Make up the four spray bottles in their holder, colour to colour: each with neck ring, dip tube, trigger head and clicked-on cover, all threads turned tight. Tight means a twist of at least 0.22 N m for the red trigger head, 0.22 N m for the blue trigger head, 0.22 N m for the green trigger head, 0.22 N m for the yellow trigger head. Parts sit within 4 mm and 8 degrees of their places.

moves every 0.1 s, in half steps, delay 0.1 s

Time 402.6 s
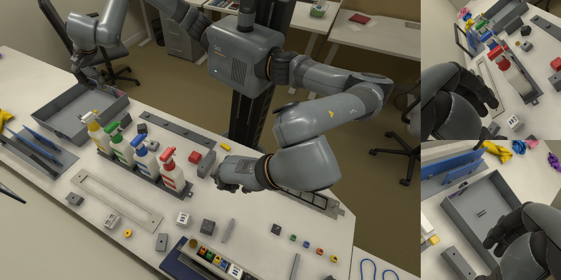C553 R400622403525597507404524514036t517521624i526573625m506573625r487540566e430562488 L517618306500600500591500458036t517480624i526427625m506427625r487460566e598586354

R700506396491372478500e502498466
R714502418489370483500e504500466
R721500439485370487500e504502466
R718496463481372489500e504504468
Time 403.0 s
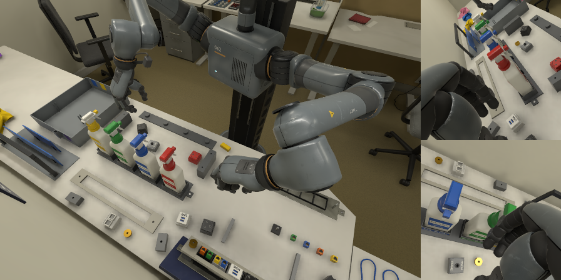C553 R444623383522594525437533430036t517521624i526573625m506573625r487540566e431562480 L517618306500600500591500458036t517480624i526427625m506427625r487460566e598585354

R710492488479376491500e502504470
R695488509477384491500e502506472
R678486524476396493500e502506474
R654486533474408494500e501508478
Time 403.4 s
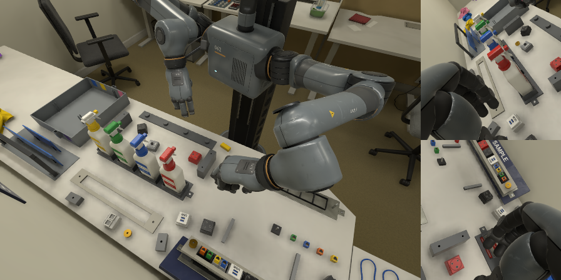C553 R488621382503597522518521404036t517521624i526573625m506573625r487540566e432562472 L517618306500600500591500458036t517480624i526427625m506427625r487460566e598585354

R630486537474420494500e501508480
R604488536478436493500e499508484
R578490532482452495500e499506488
R549492521488468495500e500504492
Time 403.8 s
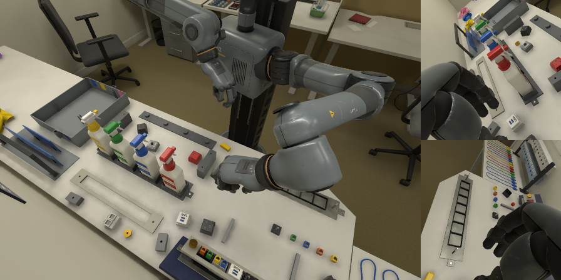C553 R514618389499600505567504426036t517521624i526573625m506573625r487540566e433563467 L517618306500600500591500458036t517480624i526427625m506427625r487460566e598585354

R527496512494482496500
hold
hold
hold
